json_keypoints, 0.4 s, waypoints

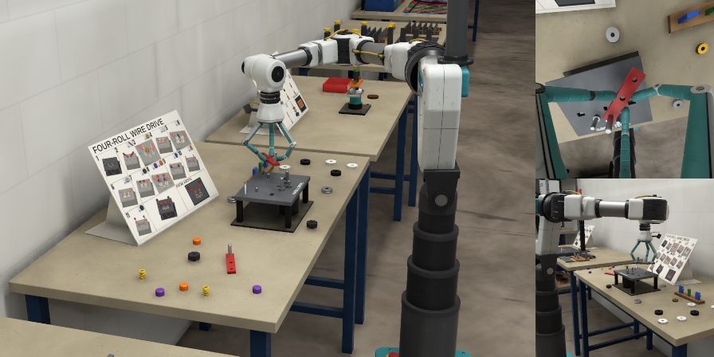R 475 -242 127, -1 0 -100, -83 -55 1, 25, tips 0 -22 167, 15 10 167, -14 9 167. Base. Camera 264 1995 927, 9 -93 -35, -100 -10 -1
{"arm": {"points": [475.7, -241.2, 247.2, 493.6, -229.1, 127.0, 456.0, -254.0, 127.4], "thumb": [0.0, -21.7, 167.4], "index": [15.3, 9.5, 166.7], "middle": [-14.3, 9.4, 167.2]}, "base": [0.0, 0.0, 0.000]}

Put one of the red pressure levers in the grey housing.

{"arm": {"points": [475.7, -242.1, 234.6, 488.0, -234.3, 114.5, 462.4, -251.2, 114.7], "thumb": [0.0, -18.4, 166.3], "index": [15.2, 6.8, 165.8], "middle": [-14.2, 6.6, 166.3]}, "base": [0.3, -0.8, 0.001]}
